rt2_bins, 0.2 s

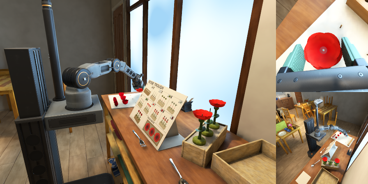R 614 499 82, 42 50 -75, 76 -65 0, 77. Base. Camera 91 -939 500, 32 90 -28, 94 -33 0

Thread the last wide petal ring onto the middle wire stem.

0 126 95 154 128 127 121 72 128 128 128
